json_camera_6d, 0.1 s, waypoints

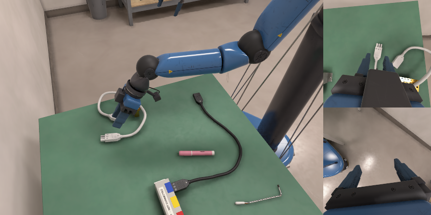R 33 -523 1257, -34 69 64, -82 -55 14, 94. L -152 41 816, -51 72 47, -18 -62 76, 39. Base. Camera 741, -1 -66 -75
{"right": {"position": [0.033, -0.523, 1.257], "rotation": [-0.449, 0.476, -0.756, -0.824, -0.547, 0.145], "gripper": 0.094}, "left": {"position": [-0.152, 0.041, 0.816], "rotation": [-0.842, -0.305, -0.444, -0.177, -0.622, 0.763], "gripper": 0.039}, "base": [0.000, 0.000, 0.000]}

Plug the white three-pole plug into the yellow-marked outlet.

{"right": {"position": [0.033, -0.508, 1.275], "rotation": [-0.449, 0.476, -0.756, -0.824, -0.548, 0.145], "gripper": 0.094}, "left": {"position": [-0.153, 0.056, 0.833], "rotation": [-0.840, -0.292, -0.457, -0.191, -0.629, 0.753], "gripper": 0.039}, "base": [0.000, 0.000, 0.000]}
